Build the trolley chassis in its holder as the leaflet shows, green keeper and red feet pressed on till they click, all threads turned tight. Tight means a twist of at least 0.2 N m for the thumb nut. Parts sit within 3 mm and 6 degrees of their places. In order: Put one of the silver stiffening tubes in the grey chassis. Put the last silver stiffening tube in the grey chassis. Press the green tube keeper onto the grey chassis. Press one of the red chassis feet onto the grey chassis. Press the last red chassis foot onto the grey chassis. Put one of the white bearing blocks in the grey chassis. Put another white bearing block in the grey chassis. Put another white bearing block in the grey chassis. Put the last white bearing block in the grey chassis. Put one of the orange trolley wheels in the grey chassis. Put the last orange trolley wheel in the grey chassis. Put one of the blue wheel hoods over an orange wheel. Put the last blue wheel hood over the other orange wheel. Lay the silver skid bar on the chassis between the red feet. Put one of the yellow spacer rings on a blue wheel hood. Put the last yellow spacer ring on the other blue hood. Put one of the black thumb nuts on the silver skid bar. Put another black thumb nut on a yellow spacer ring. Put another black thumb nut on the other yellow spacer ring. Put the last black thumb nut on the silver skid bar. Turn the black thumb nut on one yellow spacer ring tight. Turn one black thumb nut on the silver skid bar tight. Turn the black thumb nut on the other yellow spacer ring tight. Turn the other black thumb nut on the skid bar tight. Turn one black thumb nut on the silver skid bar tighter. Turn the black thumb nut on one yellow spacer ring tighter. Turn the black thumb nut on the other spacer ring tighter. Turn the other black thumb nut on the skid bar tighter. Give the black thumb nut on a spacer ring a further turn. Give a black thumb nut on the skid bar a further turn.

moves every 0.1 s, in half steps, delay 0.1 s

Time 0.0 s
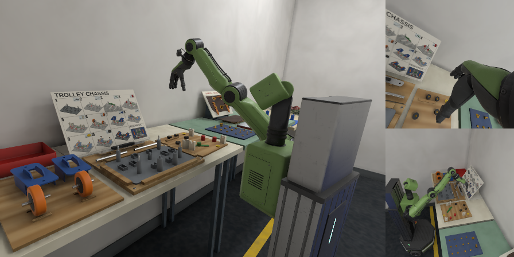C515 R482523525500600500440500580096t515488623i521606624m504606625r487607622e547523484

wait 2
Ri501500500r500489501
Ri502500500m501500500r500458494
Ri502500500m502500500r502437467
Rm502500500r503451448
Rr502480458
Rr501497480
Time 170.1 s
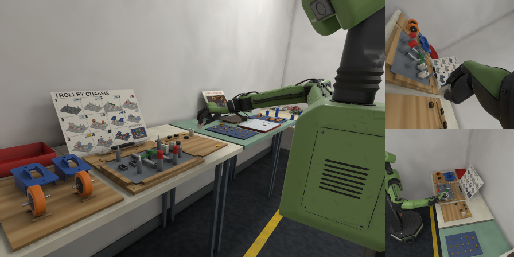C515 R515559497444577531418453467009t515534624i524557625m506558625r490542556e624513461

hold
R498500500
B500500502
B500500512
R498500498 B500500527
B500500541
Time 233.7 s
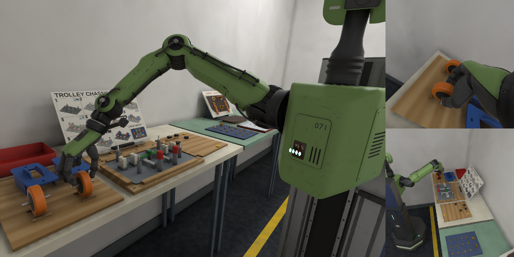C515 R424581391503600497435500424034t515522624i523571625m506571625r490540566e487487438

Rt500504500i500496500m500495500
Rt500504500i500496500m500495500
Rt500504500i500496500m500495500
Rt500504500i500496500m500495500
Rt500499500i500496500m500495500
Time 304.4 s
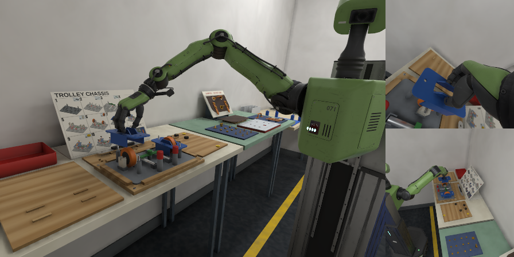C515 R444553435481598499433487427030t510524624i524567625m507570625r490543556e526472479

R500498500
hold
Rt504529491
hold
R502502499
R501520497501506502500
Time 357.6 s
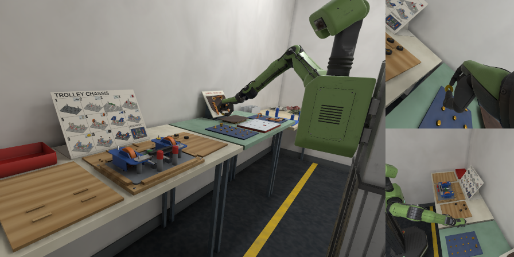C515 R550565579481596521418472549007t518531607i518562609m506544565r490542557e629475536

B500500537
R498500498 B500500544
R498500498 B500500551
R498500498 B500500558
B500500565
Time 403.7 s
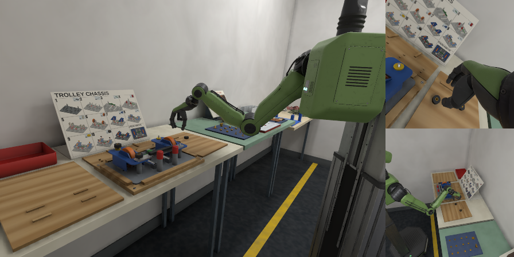C515 R486574516500600501419499558040t515519624i524574625m506574625r490540566e572558492

hold
hold
hold
hold
hold
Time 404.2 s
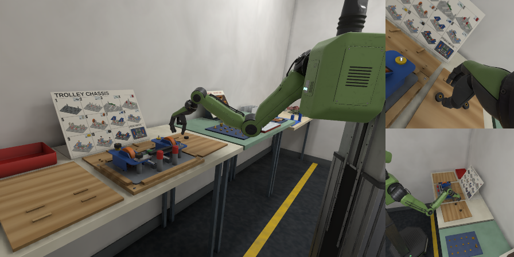C515 R486577515500600500419500558040t515519624i524574625m506574625r490540566e573559492

hold
hold
R501500503
hold
R500500500
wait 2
R500524500
R502548501500498500500
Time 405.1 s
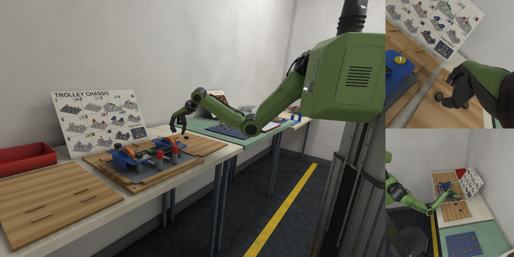C515 R486578516500600500419500558040t515519624i524574625m506574625r490540566e574559492

R502554501
R500550500500498500500
R500540500
R500528500500498500500
R500514500
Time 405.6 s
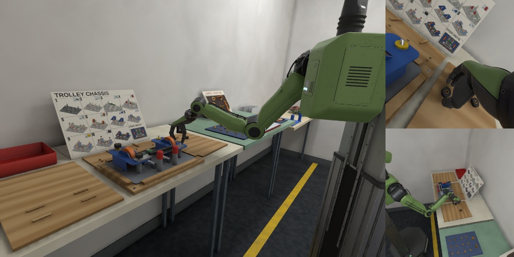C515 R486591516500600500417500556040t515519624i524574625m506574625r490540566e577562491

hold
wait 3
Rt500506500i500495500m500495500
hold
Rt500505500i500495500m500495500
Rt500505500i500495500m500495500
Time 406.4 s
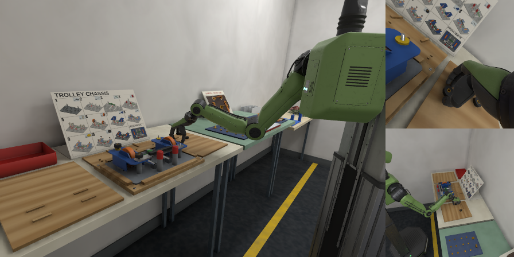C515 R486592516500600500417500556030t515524624i524570625m506570625r490540566e577562491

Rt500504500i500495500m500495500
Rt500505500i500495500m500495500
Rt500505500i500494500m500494500
Rt500503499i500498499m500498499
Rt501509497i499496498m500496498r500500498
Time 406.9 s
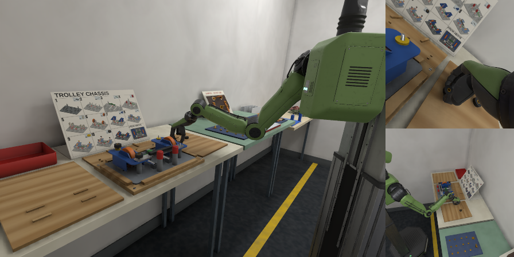C515 R486592516500600500417500556021t515528625i524564626m506564626r490540566e577562491

Rt502516495i498494498m500494497r500500497
R501488498t502518495i498492498m500493497r500500497
R501464498502502501500i499491498m499492497r500500497
R500434500t501516495i499490497r500500497
R500412500502502501500r500500497
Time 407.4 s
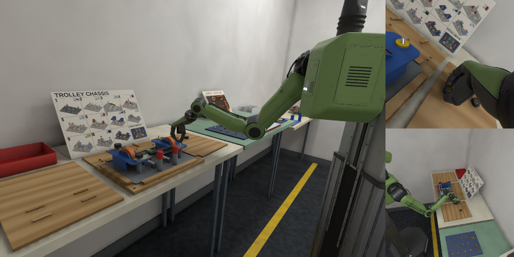C515 R486587516500600500418500557019t515530624i524564626m506563625r490540562e575560492

R491404488500498500500m500492497r500501497
R477410470499492497500
R459430447499482497500r500501497
R445456429498472499500
R439476416498466499500
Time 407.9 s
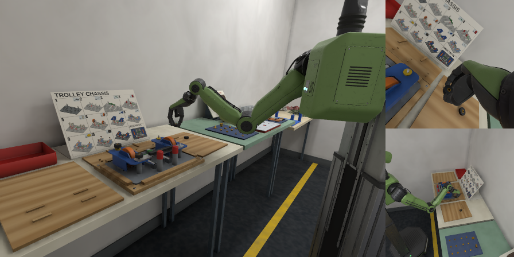C515 R478564506500600500411500546019t515530624i524564625m506563625r490541557e562553487

R438482412500464500500r500501499
R444498418500468500500
R457524436500474500500
R474542459501484503500
R490546481499494502500
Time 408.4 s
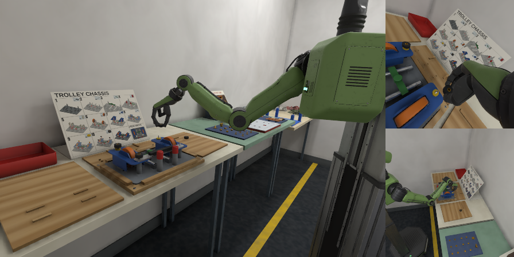C515 R465565488501600500402501522019t515530624i524564625m506563625r490542556e554549475

R499534496
R501516498
hold
hold
hold
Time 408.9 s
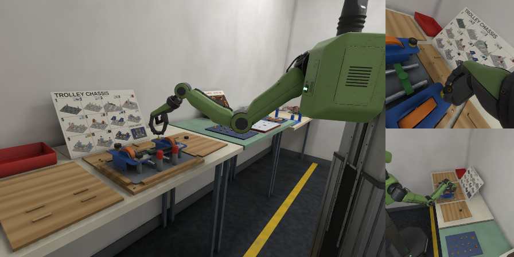C515 R465571487500600500402500521019t515530624i524564625m506563625r490542556e555551474

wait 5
R501502503
R501506503
R501508503
R502508501
R500508500
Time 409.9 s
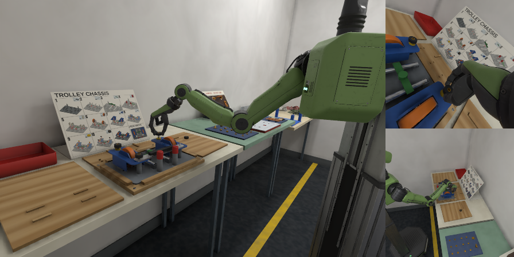C515 R465572487500600500402500521019t515530624i524564625m506563625r490542556e556551474

R500508500
hold
R500502500
hold
hold
R500504500
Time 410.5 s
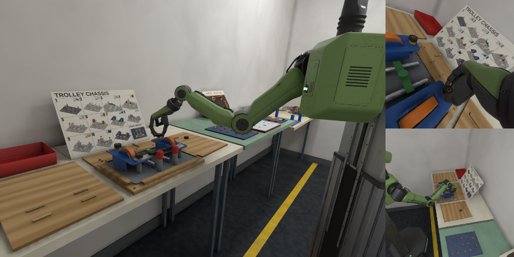C515 R465574487500600500402500521019t515530624i524564625m506563625r490542556e556552474

R500506500
R500504500
hold
R500502500500500500500
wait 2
Rt500508498i499495499m500497499
Rt500499500i500499500m500499500
Rt500499500i500502500m500501500
Rt500498500i500503500m500503500
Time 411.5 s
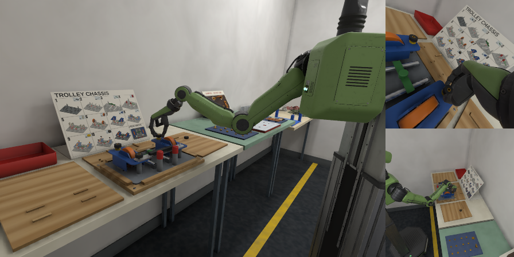C515 R465574487500600500402500521021t515528624i524565626m506564625r490542556e556552474

Rt500497500i500504500m500504500
Rt500492500i500507500m500509500r500499502
Rt500494500r500499505
Rr500499505
Rr500499506
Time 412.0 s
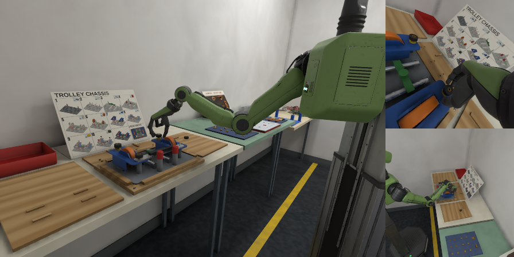C515 R465575487500600500402500521037t515521624i524573625m506573625r490541560e557552474

Rr500499505
R501482503
R502452505500502500500r500500502
R510442525500510500500
R528456559498524499500
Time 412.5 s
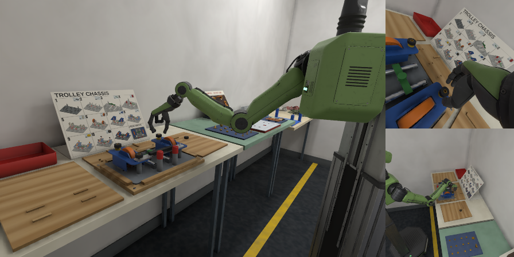C515 R466567489500600500403500524038t515520624i524573625m506573625r490540566e555550476

R541474583498534499500
R545488593498536499500
R547496593500536500500
R550498592500538500500
R552500593501538498500
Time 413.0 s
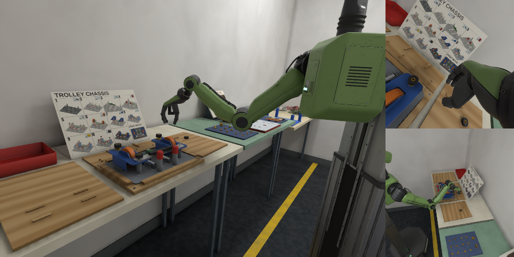C515 R478563513500600499417500555038t515520624i524573625m506573625r490540566e562551491

R554502594503538499500
R556506592502538501500
R557512589503538499500
R551526576503532499500
R540548559503522499500
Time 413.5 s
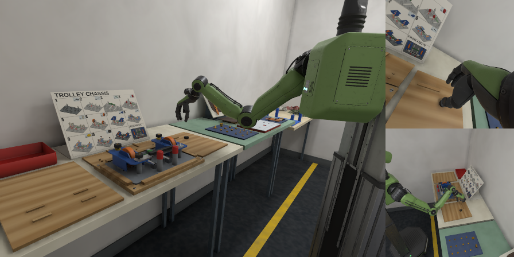C515 R493566537500600500441500580038t515520624i524573625m506573625r490540566e573551505

R527558537502512501500
R511552517500504500500
R503536503
hold
hold
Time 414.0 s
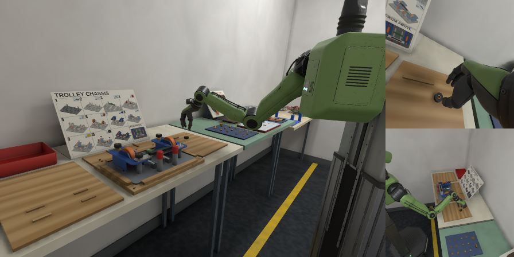C515 R496577541500600501445500584038t515520624i524573625m506573625r490540566e579554507

hold
hold
hold
R501524498500498500500
R501548496499496502500
R501556496
